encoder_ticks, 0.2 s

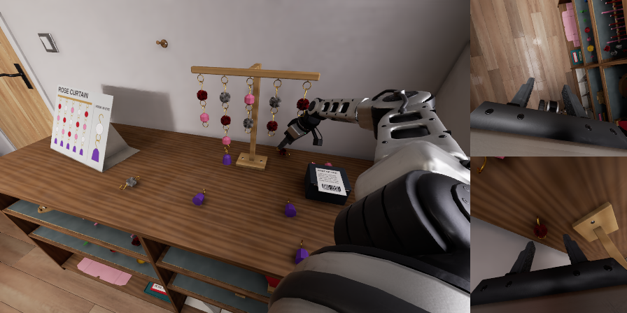R joints 113 85 -138 51 129 -48 -42, 403 -711 850, 50 -4 -87, 11 99 1, 56. L joints 66 68 -60 136 71 -93 -116, 377 241 930, 34 0 -94, 1 -100 0, 56. Torso joints 358. Base. Head -47 34. Camera 100 -65 1249, 56 -61 -56, -74 -68 0
3330,3014,481,2626,3520,1499,1567,56,2802,2817,1362,3597,2855,989,731,56,358,0,0,2048,1508,2438

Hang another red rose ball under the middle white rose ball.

3228,2967,539,2560,3564,1513,1577,56,2813,2818,1358,3596,2862,988,731,56,355,0,0,2048,1508,2438
